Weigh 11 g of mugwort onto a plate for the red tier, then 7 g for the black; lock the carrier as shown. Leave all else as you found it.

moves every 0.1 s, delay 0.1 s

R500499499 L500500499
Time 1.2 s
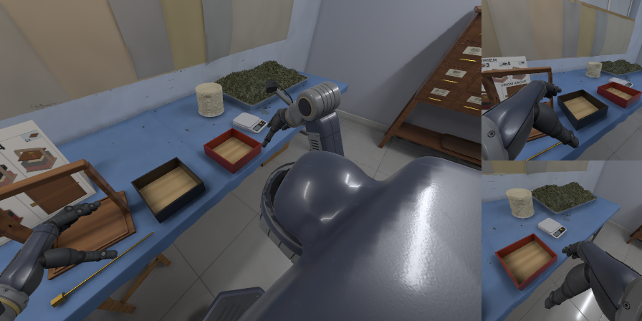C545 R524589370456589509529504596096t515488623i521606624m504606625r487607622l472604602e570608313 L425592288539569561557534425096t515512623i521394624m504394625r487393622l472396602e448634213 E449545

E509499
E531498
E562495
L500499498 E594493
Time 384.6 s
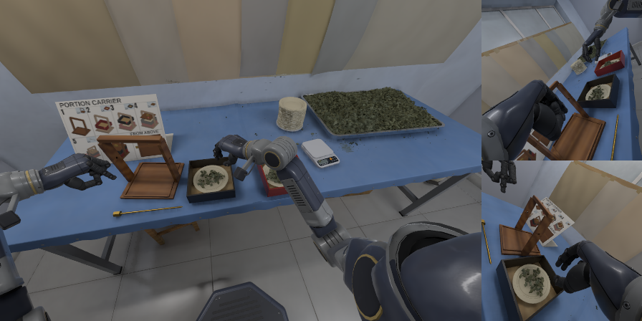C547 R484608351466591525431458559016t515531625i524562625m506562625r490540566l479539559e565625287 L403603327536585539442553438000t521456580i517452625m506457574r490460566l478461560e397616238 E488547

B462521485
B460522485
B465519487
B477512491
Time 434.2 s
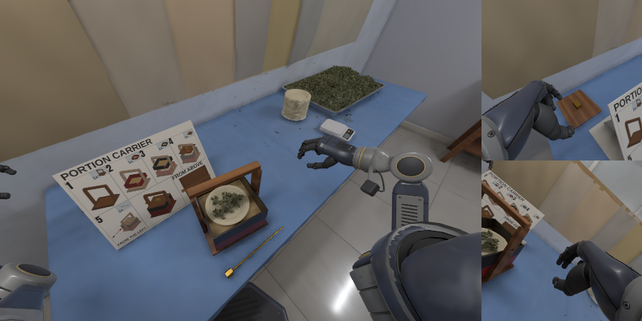C547 R553600343461585536438447558026t515527624i523567625m506567625r490540566l478539560e593622256 L348591314537587532548512413041t515492624i515415625m506456574r490460566l479461560e391604257 E488547

L496523528501495496500
L495527534501495495500
L495527533501494495500
L495527532501493496500
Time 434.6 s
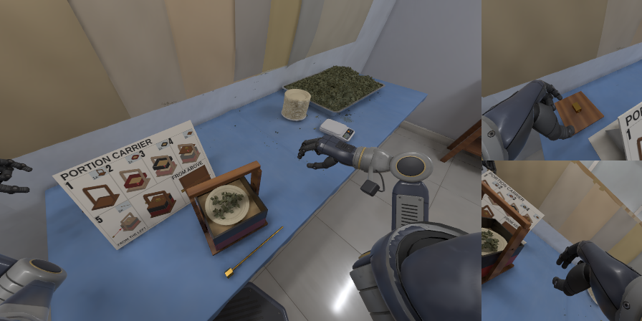C547 R553600343461585536438447558026t515527624i523567625m506567625r490540566l478539560e592622256 L346599324539585535553510416041t515492624i515415625m506456574r490460566l479461560e394605260 E488547

L495526532501493496500
L496526532501494496500
L497526531501494496500
L498526527501494497500
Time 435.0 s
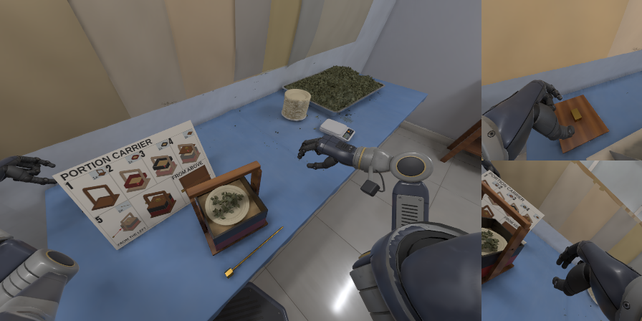C547 R553600343461585536438447558026t515527624i523567625m506567625r490540566l478539560e592622256 L344611339542582539561506421041t515492624i515415625m506456574r490460566l479461560e397606264 E488547

L501526523501496498500
L505525518
L507524515500499500500
L509525513500499500500
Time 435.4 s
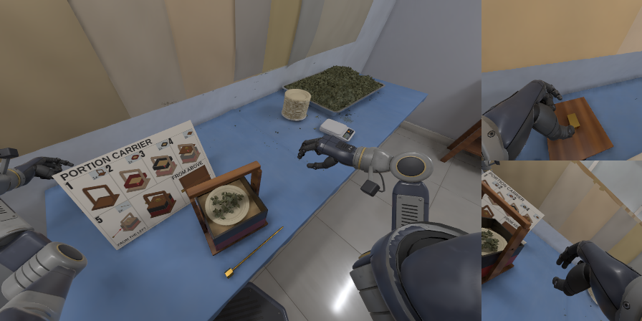C547 R553600343461585536438447558026t515527624i523567625m506567625r490540566l478539560e592622256 L344623350543580542566504425041t515492624i515415625m506456574r490460566l479461560e400606267 E488547

L510525511
L509524511
L509523510
L506514505
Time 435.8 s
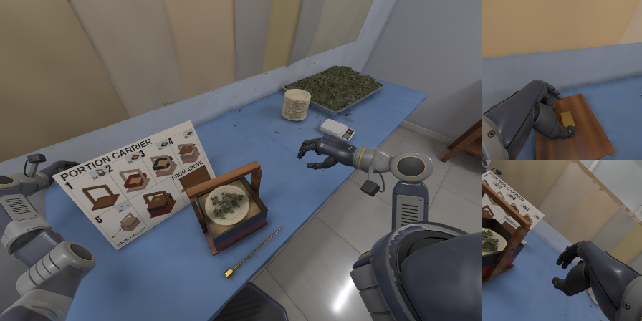C547 R553600343461585536438447558026t515527624i523567625m506567625r490540566l478539560e592622256 L348634356543580542566504425041t515492624i515415625m506456574r490460566l479461560e403609268 E488547

L502503501
hold
hold
L500507499
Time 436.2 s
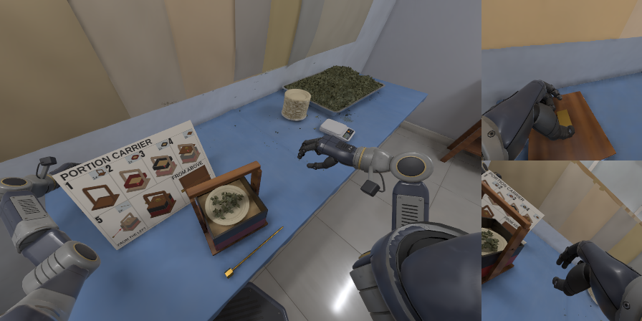C547 R553600343461585536438447558026t515527624i523567625m506567625r490540566l478539560e592622256 L349638357543580542566504425041t515492624i515415625m506456574r490460566l479461560e405610269 E488547

L500514499
L500516499
L501516499
L501515499500499500500
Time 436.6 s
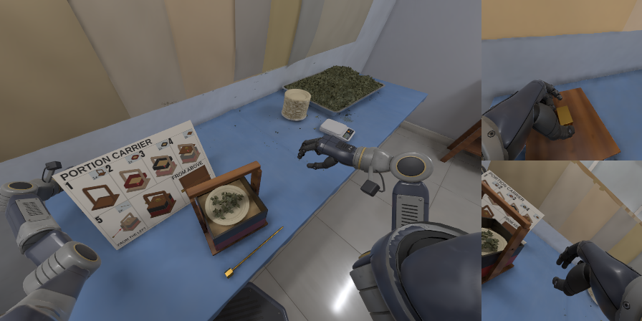C547 R553600343461585536438447558026t515527624i523567625m506567625r490540566l478539560e592622256 L349644357543580542566504425041t515492624i515415625m506456574r490460566l479461560e405610268 E488547

L501514499
L501511499
L501509499
L500505499
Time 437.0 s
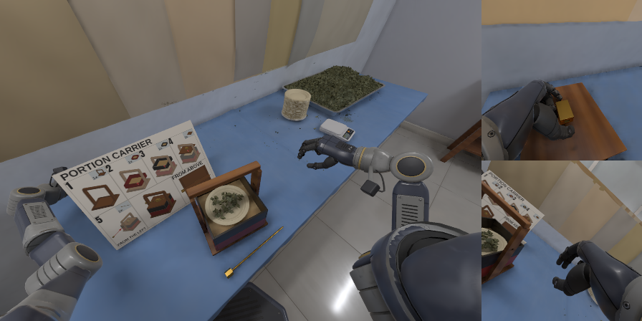C547 R553600343461585536438447558026t515527624i523567625m506567625r490540566l478539560e592622256 L349650357542580543567504426041t515492624i515415625m506456574r490460566l479461560e405611268 E488547

hold
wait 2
Lt500495500i500505500
hold
Li500505500
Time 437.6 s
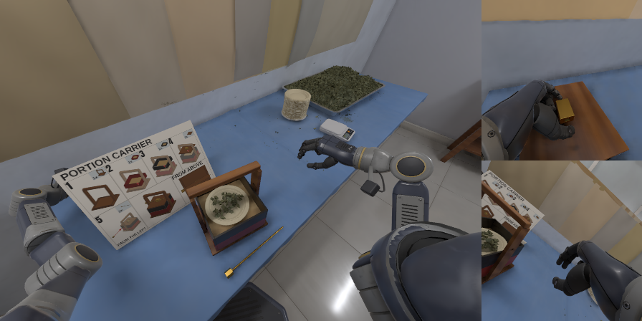C547 R553600343461585536438447558026t515527624i523567625m506567625r490540566l478539560e592622256 L349651357542580543567504426040t515491624i515416625m506456574r490460566l479461560e405611268 E488547

Lt500496500i500505500
Li500505500
Lt500497500i500505500
Lt500496500i500505500
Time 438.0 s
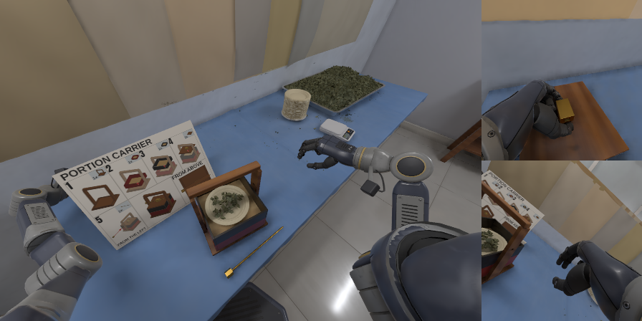C547 R553600343461585536438447558026t515527624i523567625m506567625r490540566l478539560e592622256 L349651357542580543567504426031t515486624i515423625m506456574r490460566l479461560e405611268 E488547

Lt500496500i500505500
Lt500496500i500501500
Lt500496500
Lt500496500
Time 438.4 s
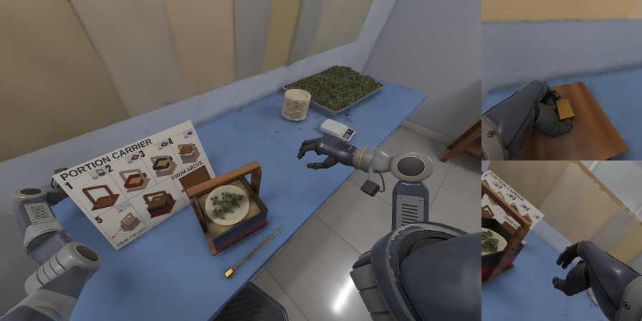C547 R553600343461585536438447558026t515527624i523567625m506567625r490540566l478539560e592622256 L349651357542580543567504426025t516482624i515426626m506456574r490460566l479461560e405611268 E488547

Lt500496500
Li500505499
Lt500489497i501514497m500500497r500500498l500500498
Lt501480495i502522495r500500497
Lt502478494i503523494m500500497r500500497l501500497
Lt502478494i503523494m500500497r500500497
Lm500500497r500500497l501499497
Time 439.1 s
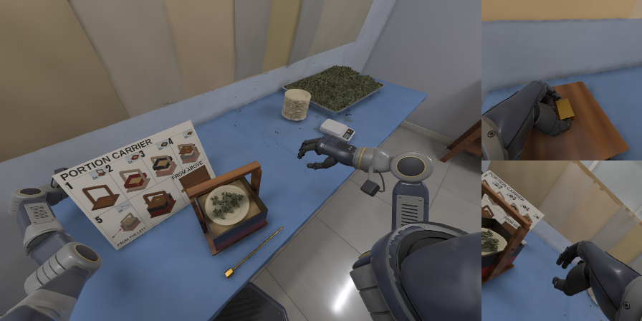C547 R553600343461585536438447558026t515527624i523567625m506567625r490540566l478539560e592622256 L349651357543580542567504426019t516477624i515429625m506456571r490460563l479461557e405610268 E488547

Lm500500497r500500497
Lm500500497r500500497l500500498
L501499499501500500500m500500497r500500497l500500498
hold
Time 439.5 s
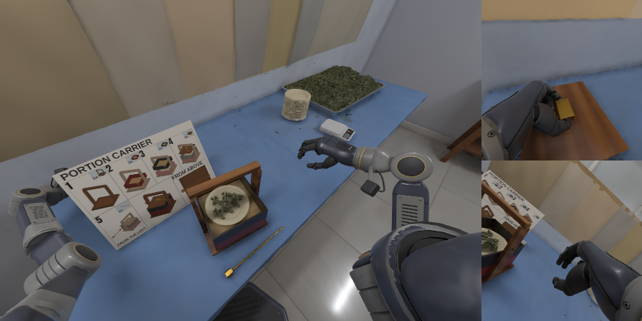C547 R553600343461585536438447558026t515527624i523567625m506567625r490540566l478539560e592622256 L349651357543580542567504426019t516477624i515429625m506456567r490460560l479460554e405610268 E488547

Lt501479494m500500497r500499498l500499498
L500495500
L500487500
L500477500m500499499r499499499l500499499
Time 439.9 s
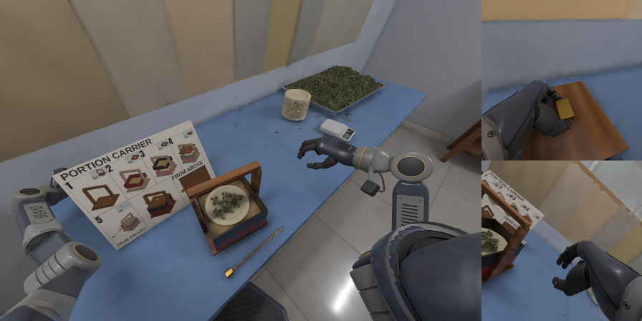C547 R553600343461585536438447558026t515527624i523567625m506567625r490540566l478539560e592622256 L349650357543580542567503425019t515477624i515429625m506456564r491459557l479459552e405610268 E488547

L500471498
L500465497
L500460497r500499499
L500457498
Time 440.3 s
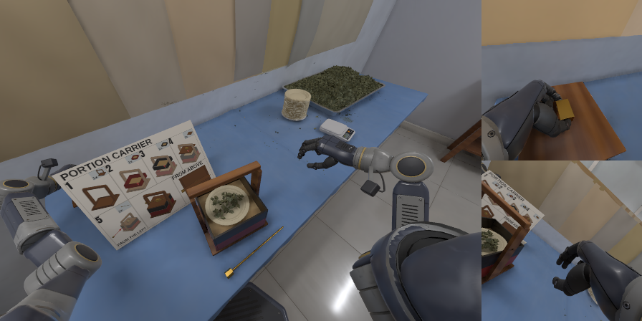C547 R553600343461585536438447558026t515527624i523567625m506567625r490540566l478539560e592622255 L349637357543580543567504426019t514477624i515429625m506455563r490458557l478459551e405610268 E488547

L500455498
L500455497
L500456496t504478494r500499500
L500456497
